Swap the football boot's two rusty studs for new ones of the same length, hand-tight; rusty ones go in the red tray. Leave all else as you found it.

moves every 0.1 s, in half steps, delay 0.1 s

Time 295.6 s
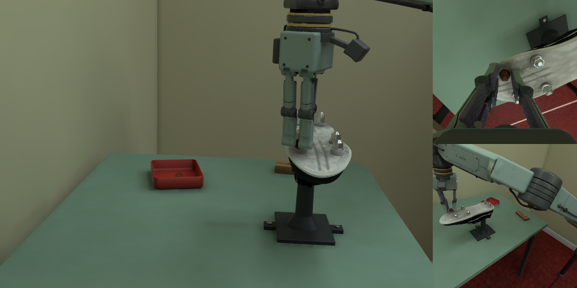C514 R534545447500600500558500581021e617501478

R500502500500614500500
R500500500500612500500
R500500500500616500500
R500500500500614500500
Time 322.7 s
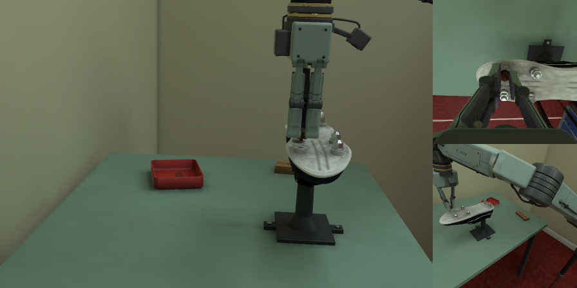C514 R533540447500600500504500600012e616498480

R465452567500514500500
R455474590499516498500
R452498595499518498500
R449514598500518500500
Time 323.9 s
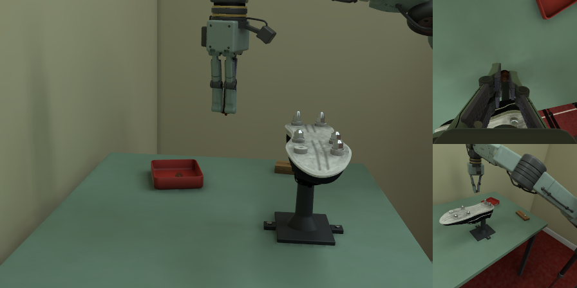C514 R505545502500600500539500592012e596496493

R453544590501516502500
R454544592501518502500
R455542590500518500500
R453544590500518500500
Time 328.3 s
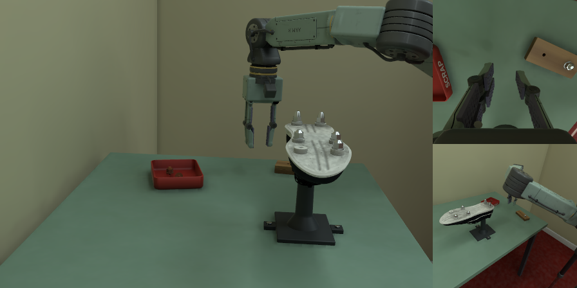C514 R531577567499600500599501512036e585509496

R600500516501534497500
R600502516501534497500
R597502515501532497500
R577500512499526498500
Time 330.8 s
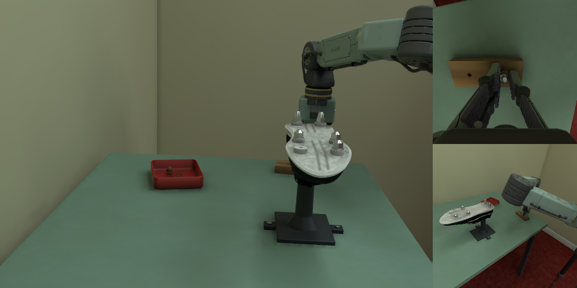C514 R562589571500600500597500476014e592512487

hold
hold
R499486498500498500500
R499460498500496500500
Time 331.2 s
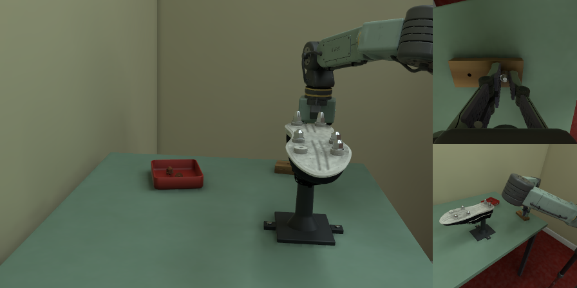C514 R562589571500600500597500476013e592512487

R496436484500488500500
R492422462500478500500e544476479
R487420443500472500500e548506463
R483422427499466498500e552510461
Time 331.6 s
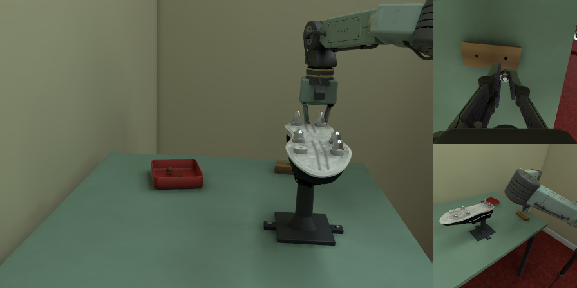C514 R561577568500600500599500485013e598507485

R481432422499466498500
R482432419499464498500
R482432417500464500500
R482432417498464501500
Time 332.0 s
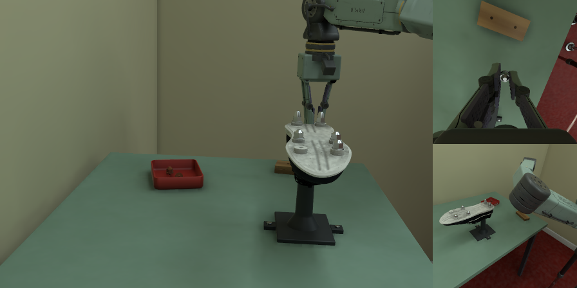C514 R557560550500600501599500513013e610506478

R482436417497464499500
R481438415497464499500e541480495
R480442413500464500500e537486495
R480450413500464500500e532486499
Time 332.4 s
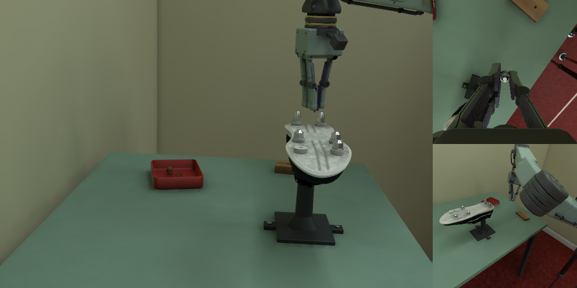C514 R553546532500600500592500538013e621501476

R480454412498464501500e528484500
R480462412498466501500
R478468408498464501500
R477474406500464500500
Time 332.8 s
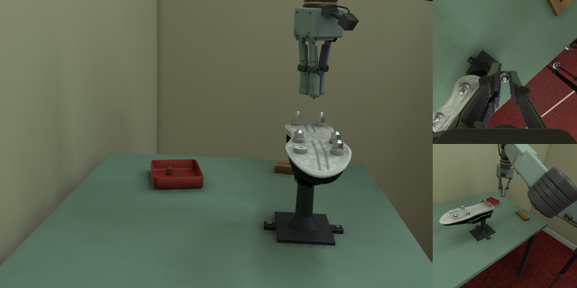C514 R549536513500600501579500561013e628498475

R479478403498464501500
R477484400498464501500
R477490400498464501500
R476496398498464501500
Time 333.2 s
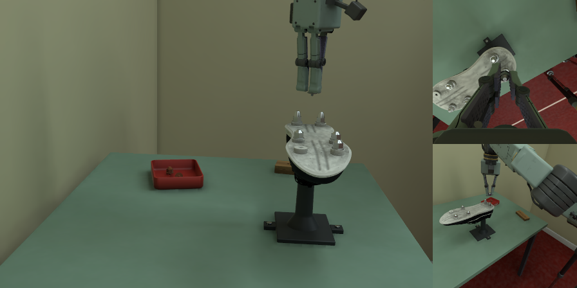C514 R544532492500600501560499580013e630497476

R476500396498464501500e478510500
R476502396498466501500
R474504397498466501500
R473504395497464499500
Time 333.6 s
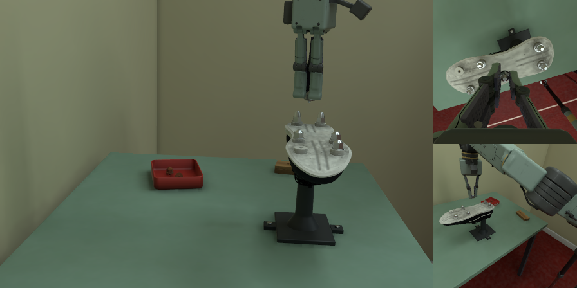C514 R539532470500600501537499593013e626498476

R477508406498468501500
R480514420498472501500
R484522442498480501500
R487532460498486501500
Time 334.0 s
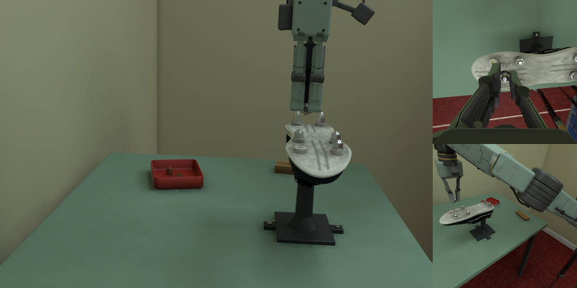C514 R535534451500600501515499599013e617501478

R492538479
R496542491498498501500
R497532499e511504494
R499516503
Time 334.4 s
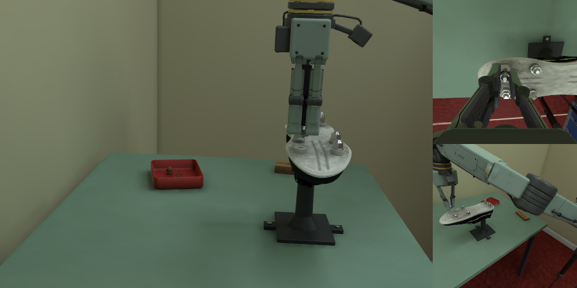C514 R534542447500600500511500599013e615504477

hold
hold
hold
R497502499500504500500
R497506499500506500500
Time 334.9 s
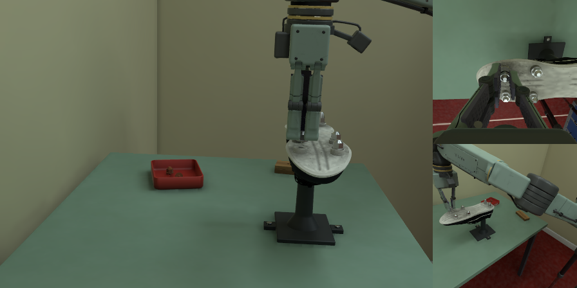C514 R534543447500600500511500599013e616504476

R500508500500506500500
R500508500
R500506500
hold
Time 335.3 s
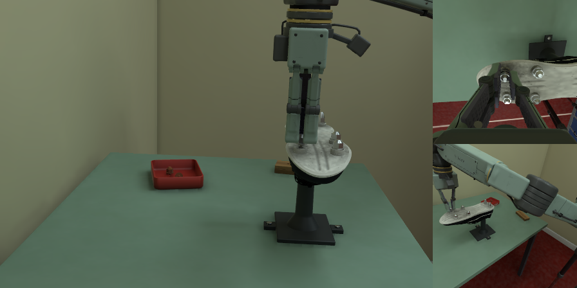C514 R533544447500600500514500599013e616505476

R500502500
R500504500500506500500
R500504500500546500500
R500504500500590500500
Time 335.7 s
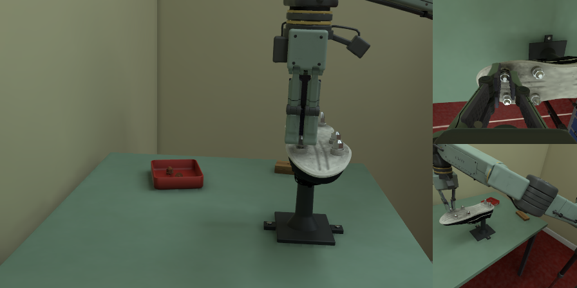C514 R533544447500600500516500599013e616505476

R500504500499610498500
R500504500499614498500
R500504500500616500500
R502504499500616500500
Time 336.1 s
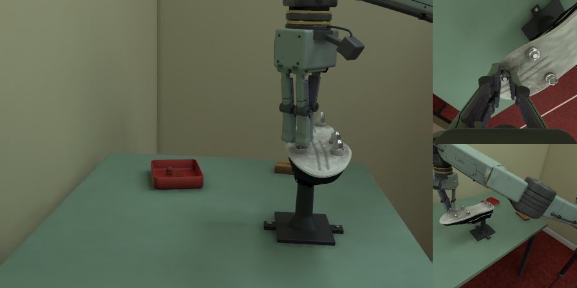C514 R533544447500600500577500564013e616507475

R502504499500618500500
R502504499502614499500
R502504499502616499500
R502504499500616500500
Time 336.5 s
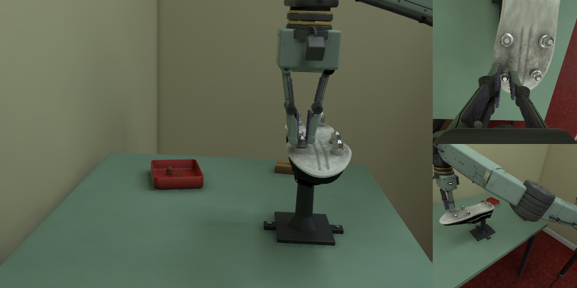C514 R534544447500600500600500496013e616509474

R502504499500616500500
R501504497500614500500
R501504497499618498500
R499504498499616498500
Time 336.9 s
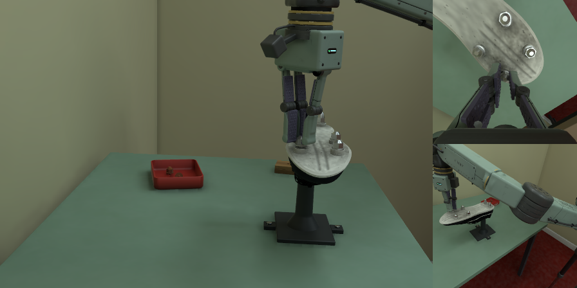C514 R534544447500600500564500423013e616510474

R499504498500616500500
R499504498500616500500
R499504498500616500500
R499504498500616500500
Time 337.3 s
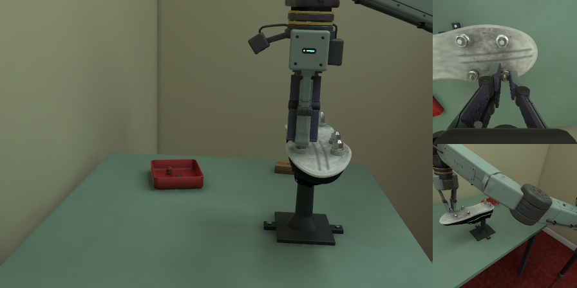C514 R534544447500600500475500403013e615512473

R499504498500616500500
R499504498500616500500
R499504498500618500500
R499504498500618500500
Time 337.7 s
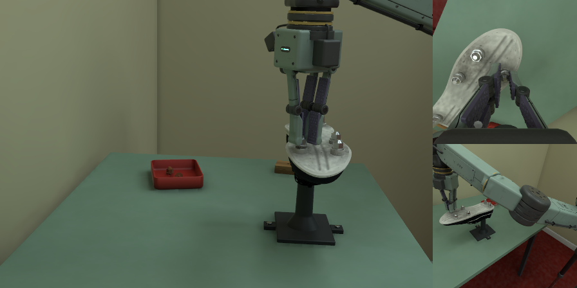C514 R534544447500600500412500453013e615513473

R500502500500616500500e500496500
R500500500500614500500
R500500500500616500500
R500498500500610500500
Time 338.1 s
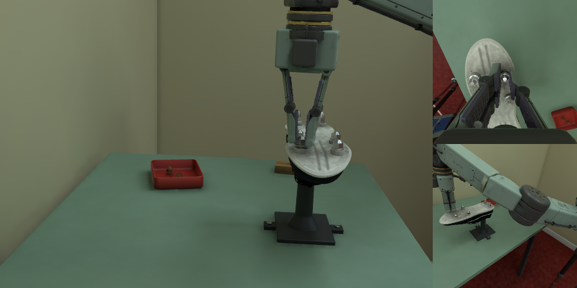C514 R533544447500600500407500536013e615513473

R500496500500592500500
R500496500500570500500
R500496500500538500500
hold
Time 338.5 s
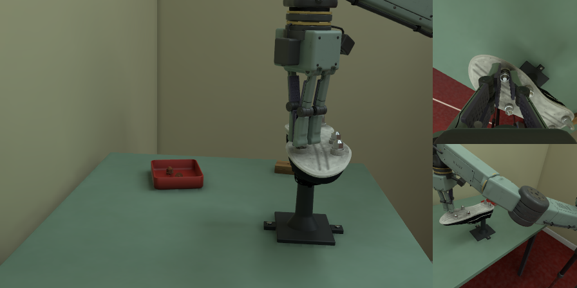C514 R533544447500600500449500586013e614513473

R500496500500502500500
hold
R500500500
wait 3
R500500500500500500510
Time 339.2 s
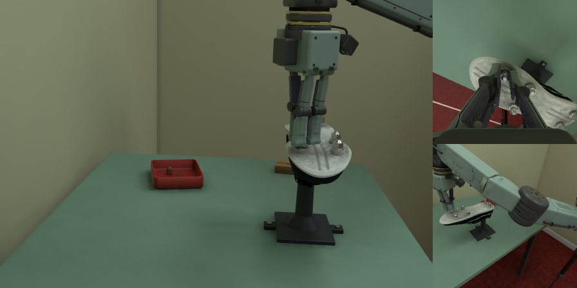C514 R533544447500600500455500589013e614513473

R500500500500500500508
hold
hold
R500500500500498500500
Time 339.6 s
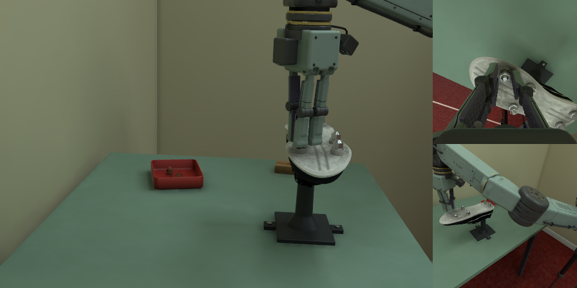C514 R533544447500600500455500589021e614513473

R500498500500462500500
R502496499500418500500
R503498501500394500500
R502500499500386500500
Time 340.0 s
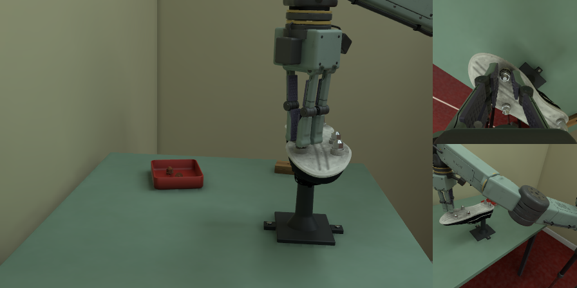C514 R533544447500600500432500573021e614513474

R500500500500388500500
R500500500500384500500
R500500500500384500500
R500500500500386500500
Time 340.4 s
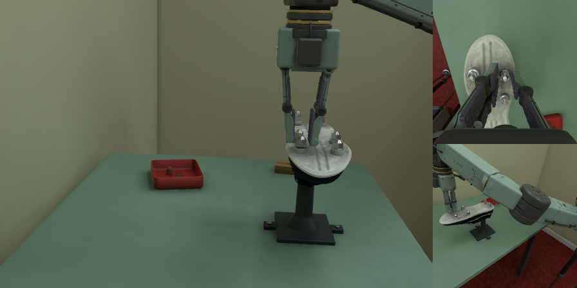C514 R534544447500600500400500498021e615512474

R500500500500384500500
R500500500500384500500
R500500500500386500500
R500502500498384501500
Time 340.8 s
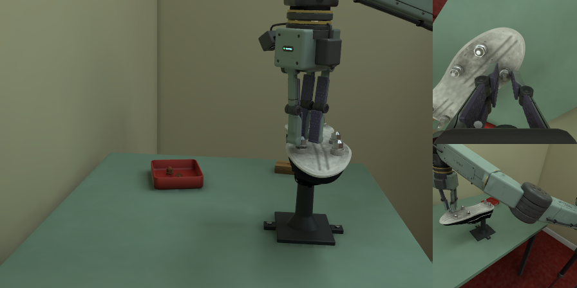C514 R534544447500600500426500432021e615510474

R500500500498384501500
R500500500500386500500
R500500500500384500500
R500502500500384500500
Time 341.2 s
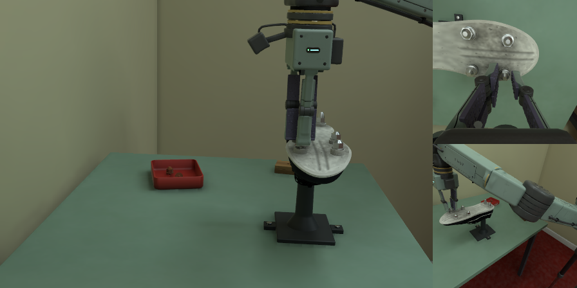C514 R534544447500600500512500401021e616509475

R500500500500384500500
R500500500500388500500
R500500500500386500500
R500502500500386500500
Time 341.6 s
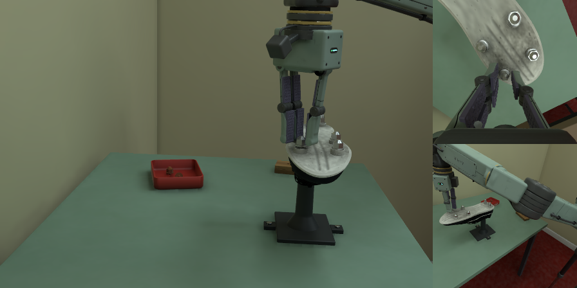C514 R534544447500600500575500434021e616507475

R500500500500424500500
R500500500500468500500
hold
R500500500500500500479
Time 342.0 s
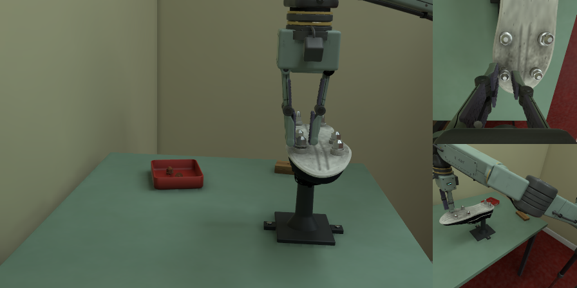C514 R534545447500600500600500494021e616505476

hold
hold
hold
hold
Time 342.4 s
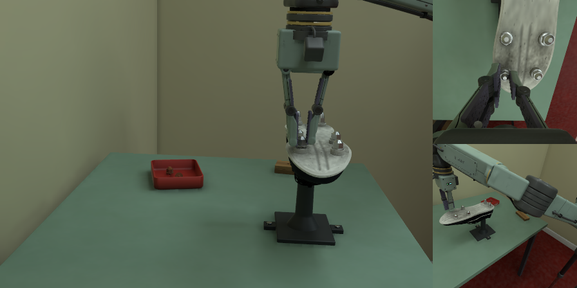C514 R534545447500600500600500495014e616505476

hold
R500500500500504500500
R500500500500538500500
R500500500500582500500
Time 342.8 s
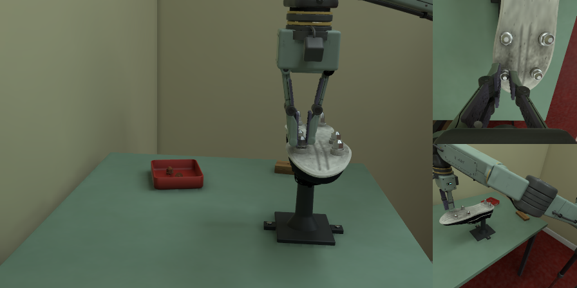C514 R534545447500600500600500494013e616505476

R500500500500608500500
R500500500500614500500
R500500500500614500500
R500500500502614499500
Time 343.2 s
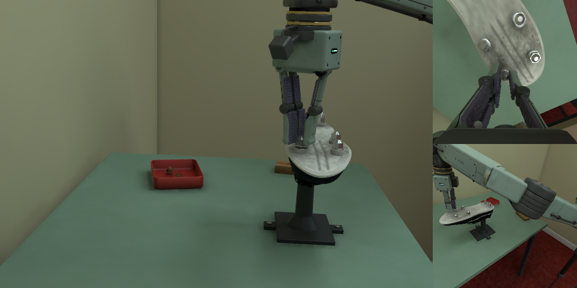C514 R533545447500600500572500431013e616507475

R502500499502614499500
R502500499500614500500
R502500499500612500500
R502500499502614499500
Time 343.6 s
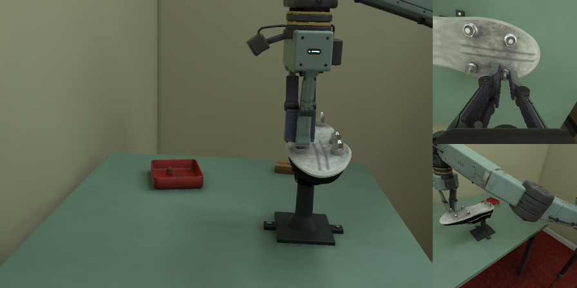C514 R533545447500600500497500400013e616509474

R502500499502614499500
R502500499500614500500
R502500499500614500500
R501500497500616500500
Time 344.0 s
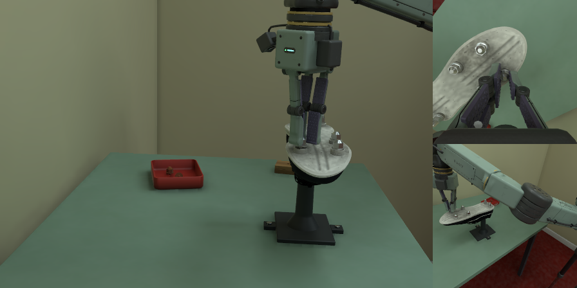C514 R533545447500600500424500435013e616511474

R499500498500616500500
R499500498500616500500
R499500498500612500500
R499500498498614501500
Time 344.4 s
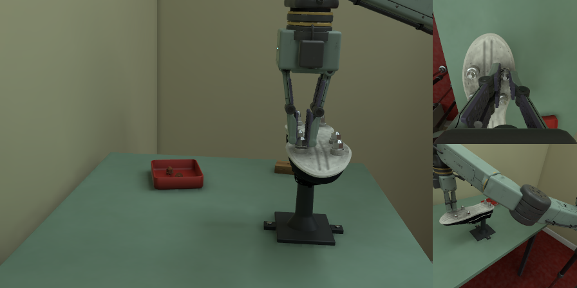C514 R534545447500600501401500513013e615512473

R499500498498614501500
R499500498500612500500
R499500498500576500500
R499500498498532501500
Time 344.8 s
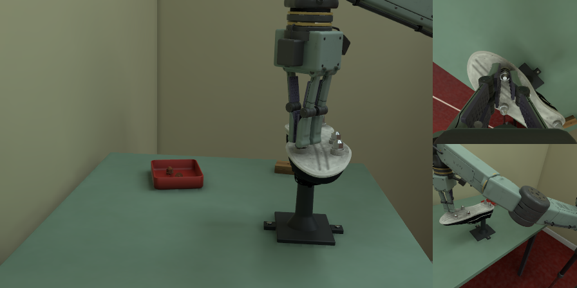C514 R534545447500600501443500582013e615513473

hold
hold
R499500498500500500510
R499500498500500500508
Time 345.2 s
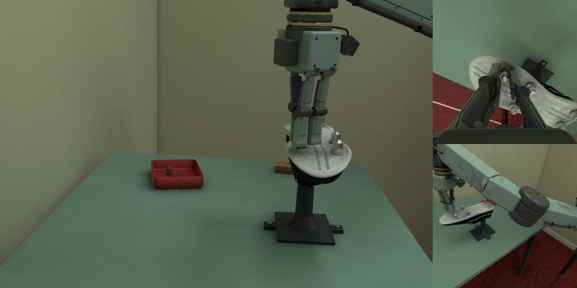C514 R534545447500600500455500590013e615513473

hold
hold
R499500503500496500500
R500500500500462500500
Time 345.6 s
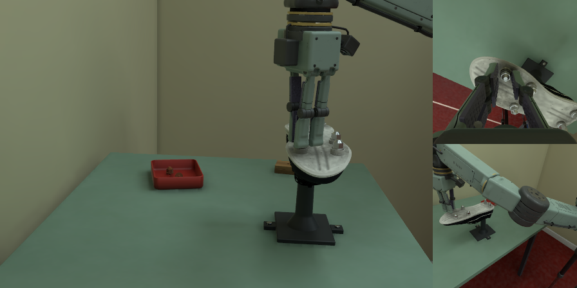C514 R534545447500600500456500590021e614513473

R500500500500418500500
R500500500498390501500
R500500500498386501500
R500500500500384500500
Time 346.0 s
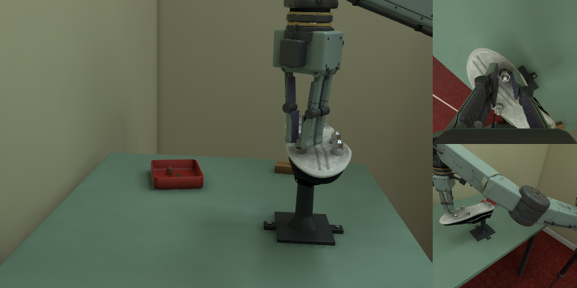C514 R534545447500600500419500558021e615513473

R500500500500386500500
R500500500500384500500
R500500500500384500500
R500500500500386500500
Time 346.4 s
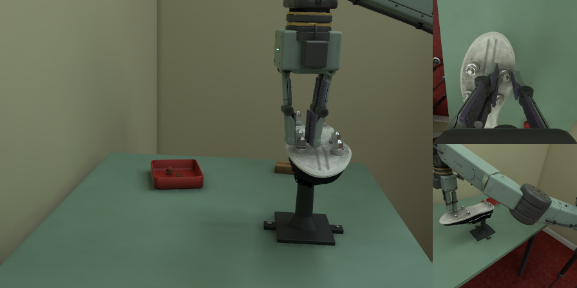C514 R534545447500600500402500478021e615511474

R500500500500386500500
R500498500500384500500
R500498500498386501500
R500500500498384501500
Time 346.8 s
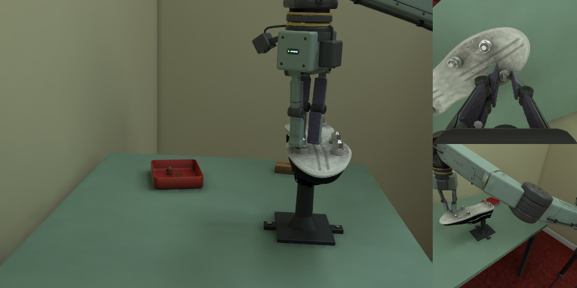C514 R534545447500600500451500413021e615510474

R500502500500386500500
R500500500500384500500
R500500500500388500500
R500498500500386500500
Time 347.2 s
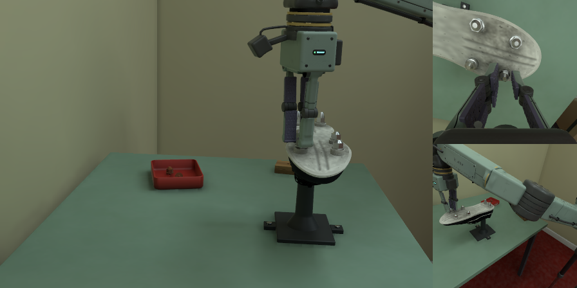C514 R534545447500600500533500406021e616508475

R500500500500386500500
R500500500500388500500e503498501
R500500500498386501500
R500500500498386501500
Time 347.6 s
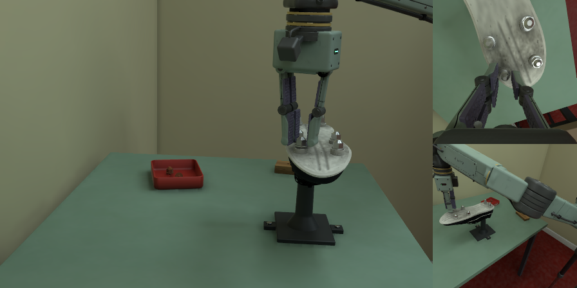C514 R534545447500600500592500461021e616506475

R500500500500386500500
R500500500500384500500
R500500500500388500500
R500500500500404500500
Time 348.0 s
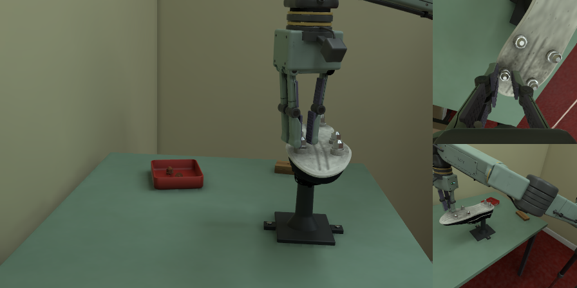C514 R534545447500600500591500542021e616504476

R500498500500426500500
R500500500500456500500
hold
hold
